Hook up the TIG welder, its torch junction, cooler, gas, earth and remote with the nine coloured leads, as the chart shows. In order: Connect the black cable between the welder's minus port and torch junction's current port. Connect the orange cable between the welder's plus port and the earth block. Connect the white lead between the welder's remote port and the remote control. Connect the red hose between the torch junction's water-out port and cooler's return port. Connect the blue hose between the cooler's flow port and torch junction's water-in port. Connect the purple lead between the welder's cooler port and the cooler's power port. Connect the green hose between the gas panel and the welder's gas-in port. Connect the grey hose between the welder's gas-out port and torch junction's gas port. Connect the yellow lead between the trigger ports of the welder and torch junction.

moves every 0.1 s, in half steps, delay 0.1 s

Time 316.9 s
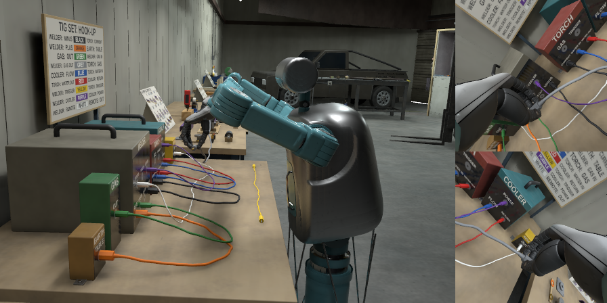C512 R479576776495599513400496496010t514533625i524558626m507560625e566564765 L473576617492599485599506488011t515467624i524442625m507441625e502535547

R486496393498464499500 L495496487503534502500
R487496392498462499500 L495496487503536502500
R486496393498462499500 L493496485503536502500
R486498393498462499500 L493496485503536502500
R486496393501462498500 L493498485503534502500
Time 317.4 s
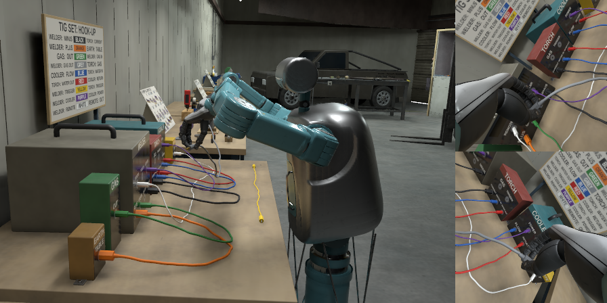C512 R475575748493599511407497464010t514533625i524558626m507560625e558569764 L471575613486599491590509458011t515467624i524442625m507441625e505541535

R486496393501462498500 L495498487505534503500e521522456
R485496391498464499500 L495498487503536502500t504481493
R487498392498464499500 L495496487503536502500
R486498393499462497500 L492498487504536501500
R486496393501462498500 L492496487503536502500
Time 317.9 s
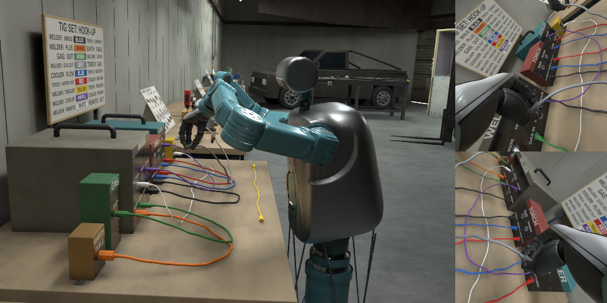C512 R472574719490599509424498435010t514533625i524558626m507560625e540573758 L469574610482598499571512431011t515467624i525442625m507441625e510548524

R486496393500462500500 L493496485503536502500
R486496393498464499500e434498452 L493496485503536502500
R485498395498464499500t505521493 L493498485503536502500
R482500395500462500500 L490504486503536502500
R479502400500462500500 L485512487503536502500
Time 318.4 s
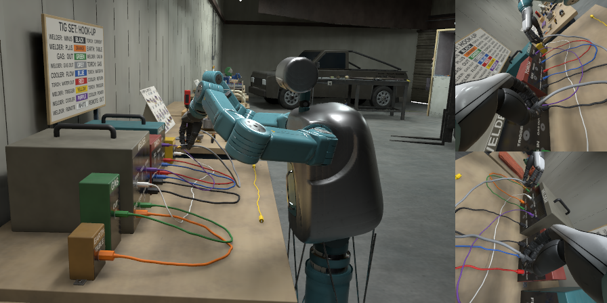C512 R468574691489599505451499413010t514533625i524558626m507560625e521574745 L467574607481598508545516412011t516467624i525442625m507441625e513554519

R468512412498464499500 L474534489505534503500
R457524429498466499500 L461558490503534502500e488542506
R450532453500470500500 L451580493502530501500e484544513
R448536474500474500500 L447590495503524502500e482546519
R451534486500480500500 L452586499502520504500
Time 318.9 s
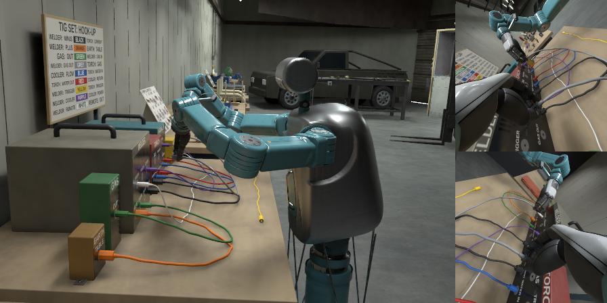C512 R458578670489599502482500402010t515533625i524558626m507559625e508574728 L459585604483597517516519403011t516467624i525442625m507441625e511564519

R458532491500484500500 L458576498501516503500
R468524493500488500500 L470556498499512502500
R479514495502492501500 L480536498500508500500
R491506499501496503500 L491516499
hold
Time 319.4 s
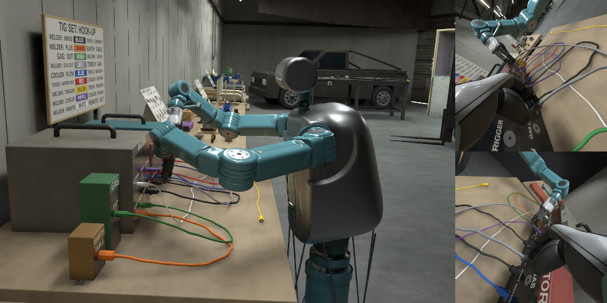C512 R448585667489599501496500400010t515533625i524558626m507559625e504574720 L449603604485597520502521402011t516467624i525442625m507441625e507573525

R500500500
hold
Lt502482494
hold
hold
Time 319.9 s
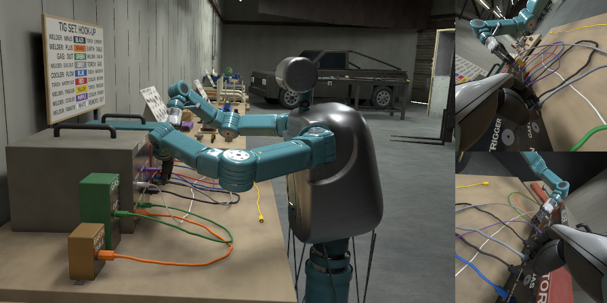C512 R448585667488599500496500400010t515533625i524558626m507559625e504574720 L449603604485597520502521402011t515467624i525442625m507441625e507574525

hold
hold
R502500501
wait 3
L497512505
L493528507500498500500
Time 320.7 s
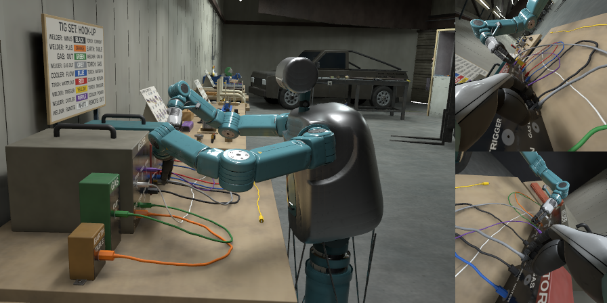C512 R448585667488599500496500400010t515533625i524558626m507559625e504574720 L449603604485597520502521402011t515467624i524442625m507441625e507574525

L488548511500496500500
L484558513500496500500
L481556514500496500500e491520516
L479546512e491514516
L479526505500498500500
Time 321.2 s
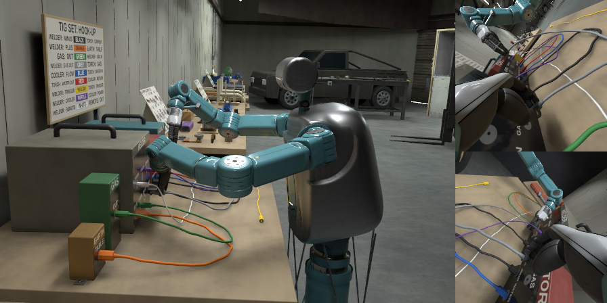C512 R448586667488599500496500400010t515533625i524558626m507559625e504574720 L445615607485597520504521402011t515467624i524442625m507441625e505579528

L482510502
L483502500
L487500501
R500500500t503521493 L493500500
hold
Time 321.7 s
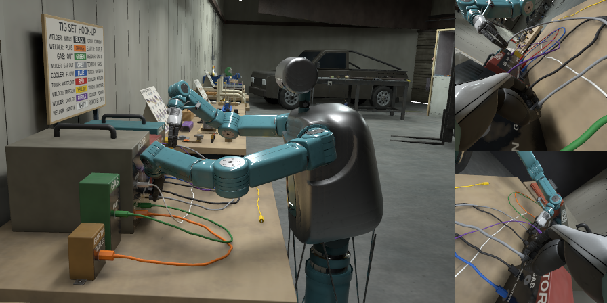C512 R448585667488599500496500400010t515533625i524558626m507559625e504575720 L441619608484597520505521402011t515467624i524442625m507441625e503580532

hold
hold
Lt504476490i497513495m499511495
L498500499t504474490i497514495
L494500498
L491500499
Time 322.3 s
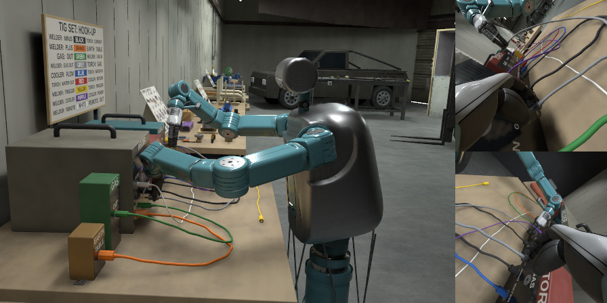C512 R448585667488599500496500400010t514533625i524558626m507560625e504575720 L440619607484597520505521402010t515467624i524442625m507441625e503580532

L489502498
L487502498501500503500
L485502497
L487502498499498502500
L485500497
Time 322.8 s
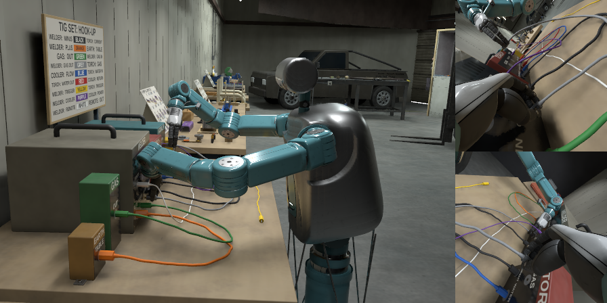C512 R448585667488599500496500400010t514533625i524558626m507560625e504575720 L438619607484597520505521402010t516466624i525442626m507441625e502581534

L483500496501498503500
L482502495
L479502495499498504500
L479502495
L481500496
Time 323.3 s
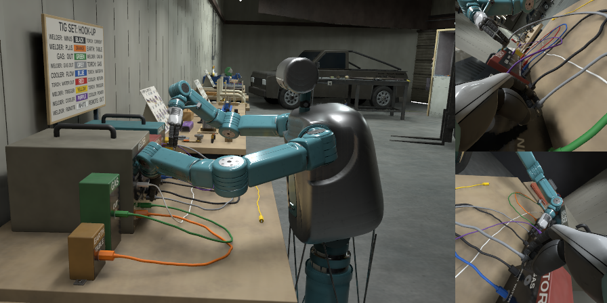C512 R449585667488599500496500400010t514533625i524558626m507560625e504575720 L437619608482596520505521402010t519466624i525441626m507441625e502581534

hold
hold
hold
L491500496499500494500
L498498496500502493500
L501500498
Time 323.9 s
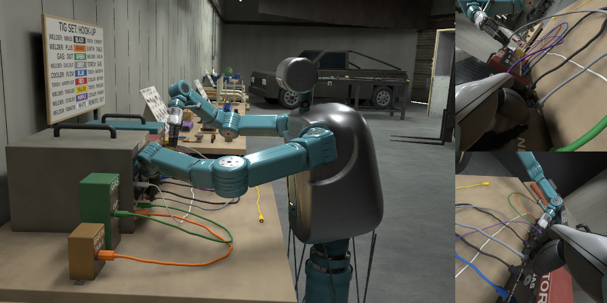C512 R449585667488599500496500400010t514533625i524558626m507560625e504575720 L437619608482596520506521402010t520466624i525441626m507441624e502581534

L504500498499502494500
L506500499
L504500501
L504500501
hold
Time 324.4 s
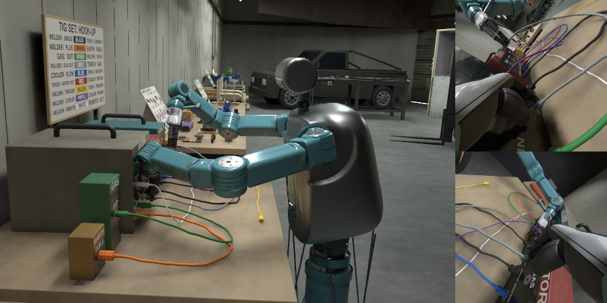C512 R448585667488599500496500400010t514533625i524558626m507560625e504575720 L438619607483597520506521402010t518466624i525442626m507441624e502580534

hold
hold
Lt501487496i498507498m499506498
Lt499500500i500501500m500501500
Lt500501500i500499500m500499500
Lt500501500i500498500m500498500
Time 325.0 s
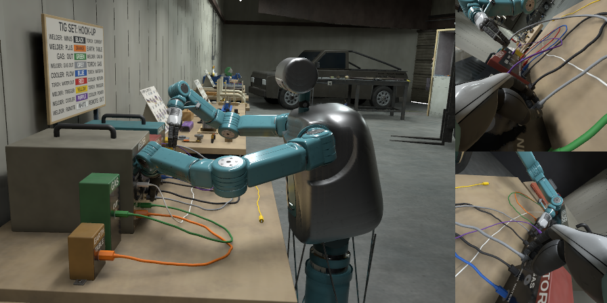C512 R448585667488599500496500400010t514533625i524558626m507560625e504575720 L438619607484597520505521402013t518468625i525441626m506440625e502580534

Lt500501500i500498500m500498500
Lt501502500i500497500m500497500
Lt500505500i500493500m500495500
Lt499504500i499495499m500496500
L500500500t498502500
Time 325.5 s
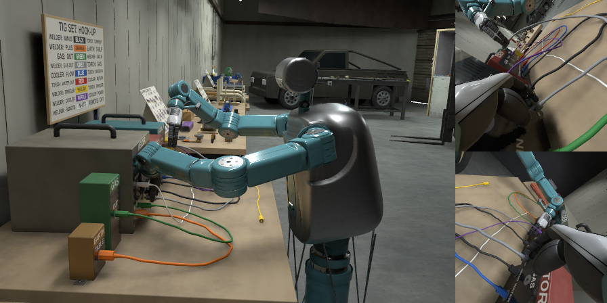C512 R448585667488599500496500400010t514533625i524558626m507560625e504575720 L438619607484597520505521402022t518472625i525435626m506435625e502580534

hold
L500500500502502501500
L503502499501506503500t499499500
L506502499499510504500
L506502499500512507500
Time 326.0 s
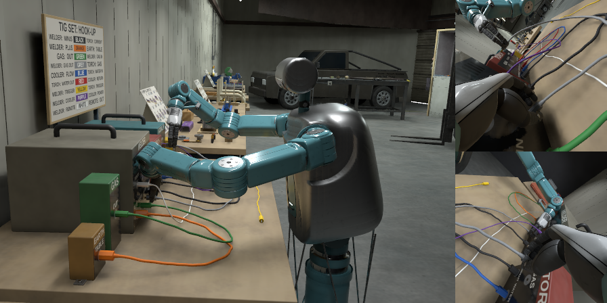C512 R448585667488599500496500400010t514533625i524558626m507560625e504575720 L439619607483597520502521402024t516473625i524434625m506434625e502581534

L506502499500512507500
L506504499500514507500
L504502501501512506500
L503502499499510504500
hold
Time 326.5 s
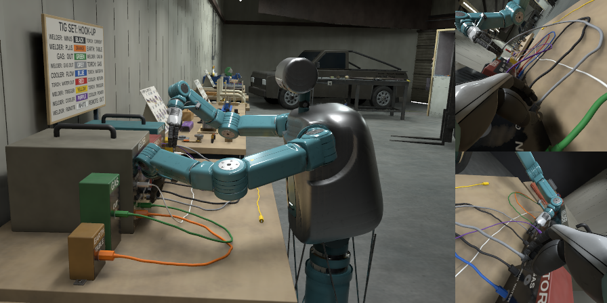C512 R448585667488599500496500400010t514533625i524558626m507560625e504575720 L440619607480595523490521403024t515473625i524434625m506434625e502582534

L500500500500504500500
L502500501500502500500
hold
hold
Lt500496500i500502500m500502500
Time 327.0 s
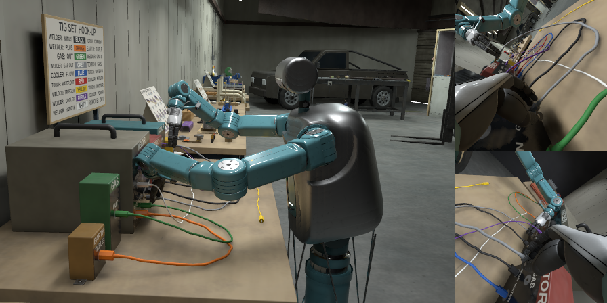C512 R448585667488599500496500400010t514533625i524558626m507560625e504575720 L440620607480595523487520403024t515473625i524434625m506434625e502582535

Lt500494500i500504500m500504500
Li500504500m500504500
Lt500495500i500505500m500505500
Lt500500499i500505500m500505500
Li500503500m500505500
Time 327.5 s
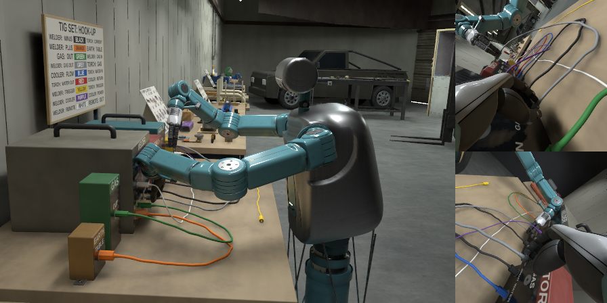C512 R448585667488599500496500400010t514533625i524558626m507560625e504575720 L440620607480595523488520403014t515467625i524438626m506439625e502582535

Lt500492498i499502499m500502499
Lt502479494i498506498m499505497
Lt503469488i498512495m499510494
Lt503469486i498515494m499513493
Lt503471487m499514493
